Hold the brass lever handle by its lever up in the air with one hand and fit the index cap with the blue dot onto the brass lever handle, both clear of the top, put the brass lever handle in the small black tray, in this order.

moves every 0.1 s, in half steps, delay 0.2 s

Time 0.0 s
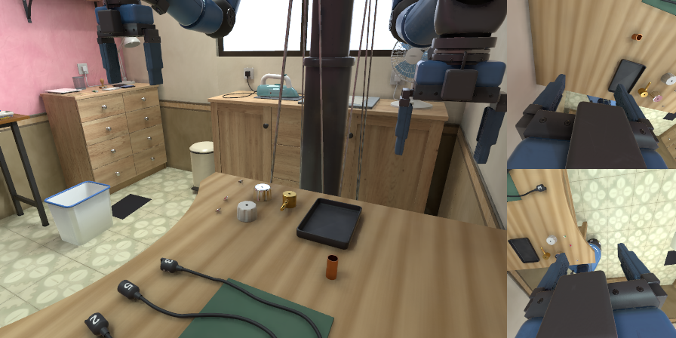C521 R441516405500600500408500540094e476483472 L567539357500600500408500540094e587488434

hold
R500504500 L500504500
R500518500e500518500 L500518500e500518500
R500536502e500536500 L500536502e500536500
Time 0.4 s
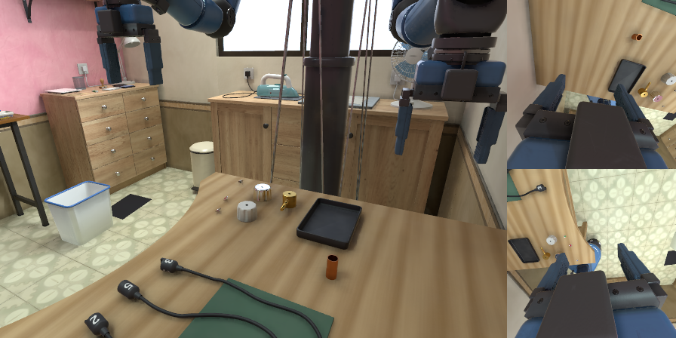C521 R441517405500600500408500540094e476483472 L567540357500600500408500540094e587488434

R500548502e500544502 L500548502e500544502
R500546500e500542502 L500546498e500540500
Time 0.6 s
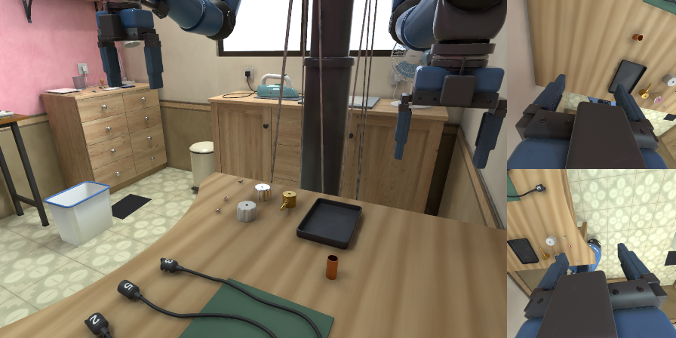C521 R441522405500600500408500540094e476487473 L567545357500600500408500540094e587492434

R500542500e500540500 L500542500e500540500
R500536500e500540498 L500534500e500540500
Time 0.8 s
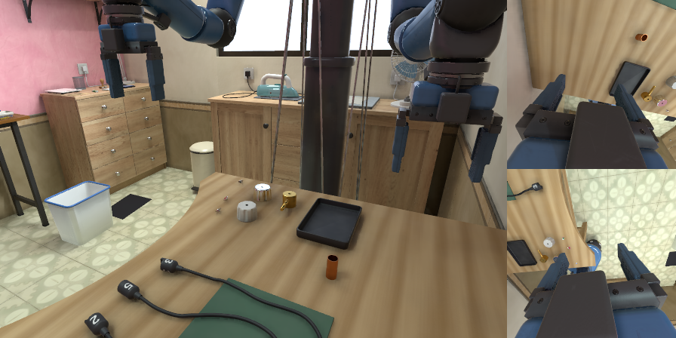C521 R441527405500600500408500540094e476492473 L567550357500600500408500540094e587497434

R500522500e499534496 L500522502e500536500
hold
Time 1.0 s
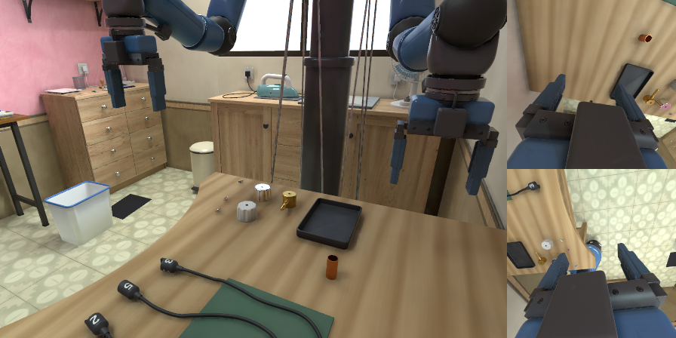C521 R441531405500600500408500540094e476496473 L567554357500600500408500540094e587501434

hold
hold
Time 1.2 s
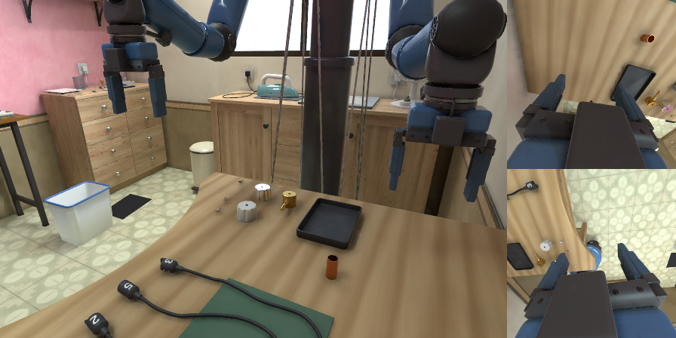C521 R441532405500600500408500540094e476498472 L567554357500600500408500540094e587504434

hold
hold
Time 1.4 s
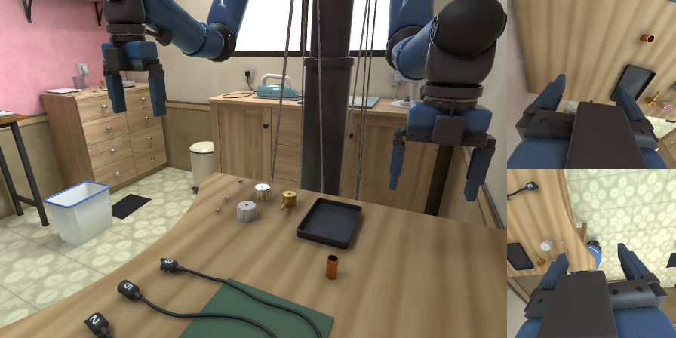C521 R441531405500600500408500540094e476498472 L567554357500600500408500540094e587503434

R511514484502522502460 L479502516502500500460
R525530471507546505460 L454502537504500499460
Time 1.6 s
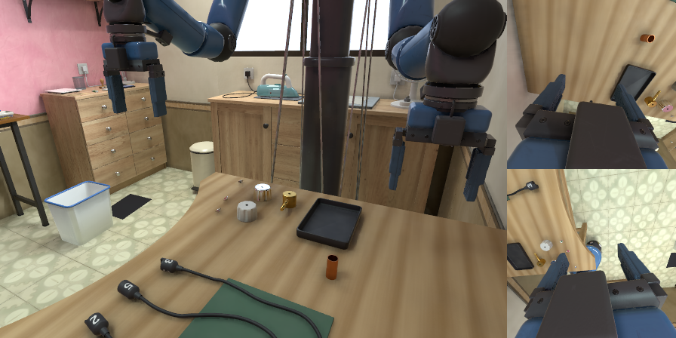C521 R441532404500600500409500542094e476498472 L567554358500600500408500540094e587503434

R545548481510568508460 L432506556506498497460
R562560502508586511500 L417510567506498497500
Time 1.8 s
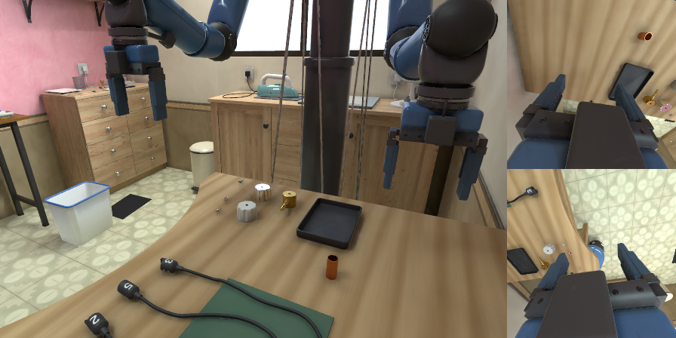C521 R445536401498600504420496560087e477497470 L561555363501600502408500540094e586504436

R567562532507592513460 L411514575508500498500
R566554554507592515460 L411518575508500498460
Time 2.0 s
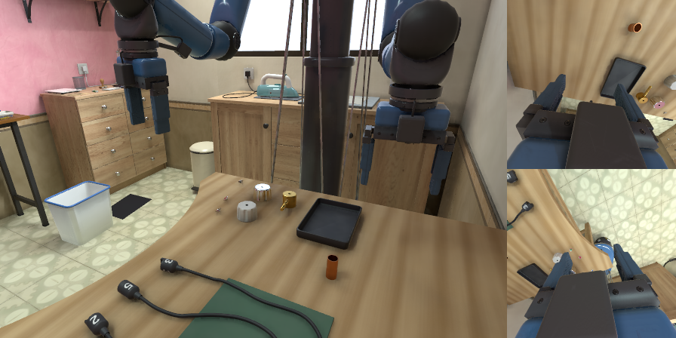C521 R452543402496600509446490583058e481498470 L551556370502600504408500539071e583505440

R560550568508592519467 L411522575508498498464
R555546575506592521500 L413528574508498498500
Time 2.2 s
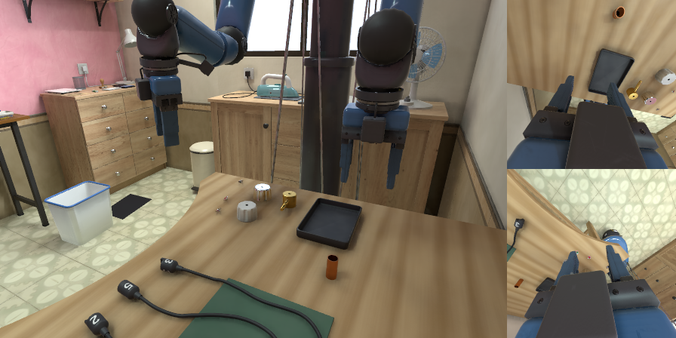C521 R458548407494599512470487594047e485502475 L543558376503600506408500539050e580506443

R552546577504592522500 L414534572508498498500
R548546578503592524500 L415540567508498498500
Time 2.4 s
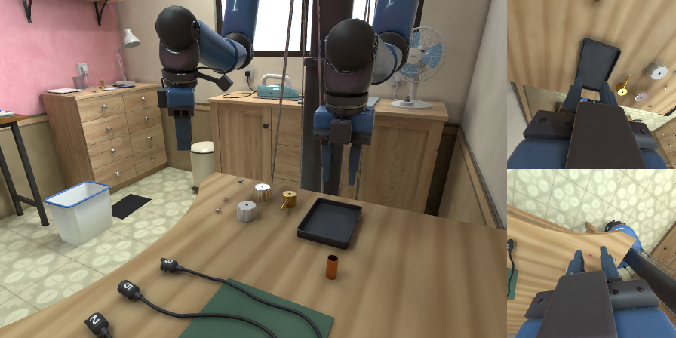C521 R464553415491598517505483598021e489506482 L534561385504600509408500538028e577506445

R544544581503592528500 L426546559506500499500
R540544582501590528500 L440550548506500499500
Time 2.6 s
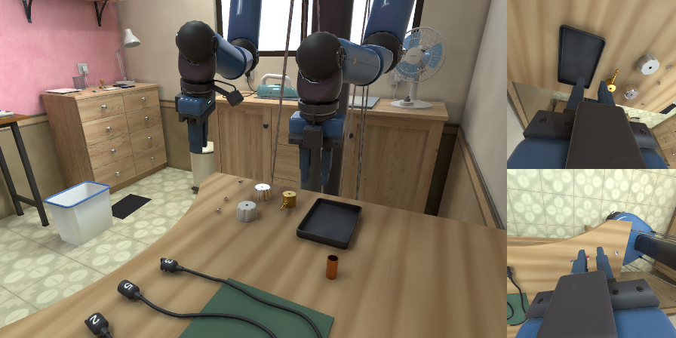C521 R469558424489597522540484590021e493509489 L525565392505599512407500537028e573506446

R533542577499582529500 L463544530
R526538568501570526500 L482534514
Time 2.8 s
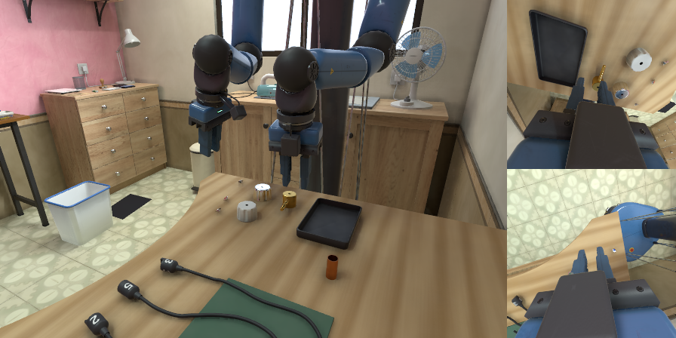C521 R475564435486595528575492566021e495511496 L517572399506599514407500538028e570504447

R518528551501542516500 L493518503
R510520533499516506500
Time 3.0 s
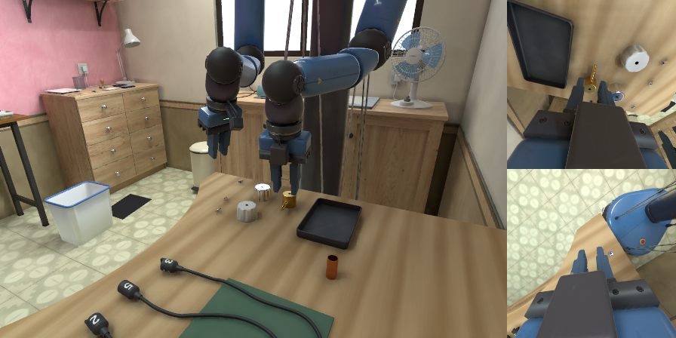C521 R477568442484593532588499547021e497512502 L515575400506599515407500537028e568504446

R503510514
R501502504
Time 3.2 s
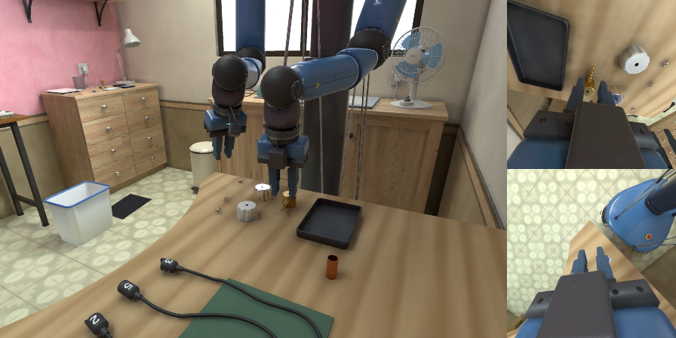C521 R478569444484593532590500544021e497513505 L515576400506599514407500537028e568504446

hold
R500500500
